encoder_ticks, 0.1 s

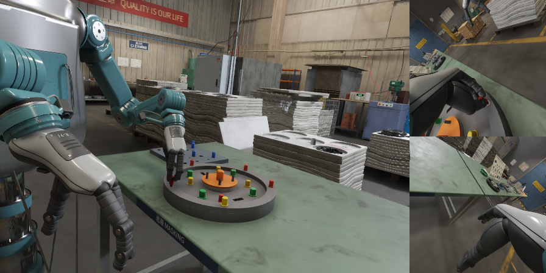R joints 19 11 -11 121 6 -96 15, 473 -206 137, 0 0 -100, 100 0 0, 96, tips 15 -12 123, 21 106 124, 4 106 125. L joints 9 33 -17 120 46 -74 -16, 398 189 74, 0 0 -100, -68 74 0, 3, tips 16 -36 123, 24 -53 125, 6 -56 125. Torso joints 352. Base. Camera 693 -434 342, -31 93 -21, 94 34 9
2267,2176,1918,3420,2112,960,2224,96,15,-12,123,21,106,124,4,106,125,2153,2428,1858,3411,2569,1204,1861,3,16,-36,123,24,-53,125,6,-56,125,352,0,0,2048

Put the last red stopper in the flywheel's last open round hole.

2267,2176,1918,3419,2112,960,2224,96,15,-12,123,21,106,124,4,106,125,2148,2426,1855,3402,2565,1216,1855,0,15,-44,121,24,-51,124,6,-50,122,352,0,0,2048
